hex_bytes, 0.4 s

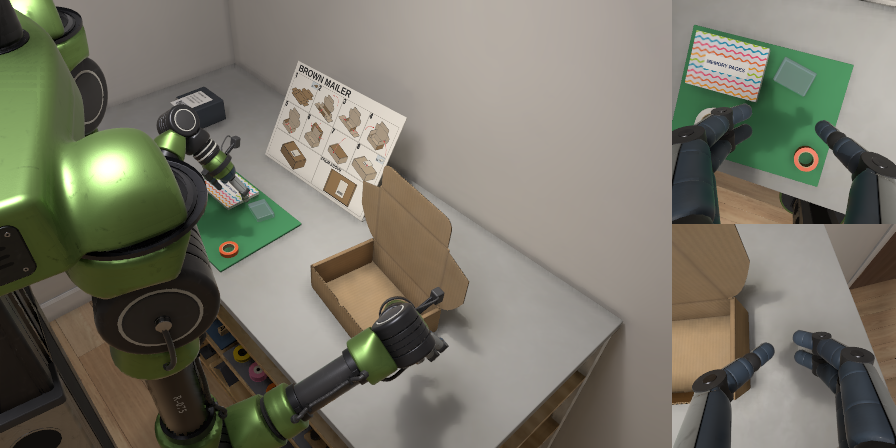R 177 882 637, 49 82 30, 52 0 -86, 19, tips 0 -19 145, 12 18 146, -12 18 147. L -256 902 1100, 16 93 34, 79 9 -61, 65, tips 0 42 146, 12 -41 147, -12 -41 147. Base. Camera 1839, 0 68 73, 100 0 0

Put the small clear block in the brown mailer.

800800800800800800D878008008008008008008008008008CB8489458D57353B57B7800800800800800800800800800800800800
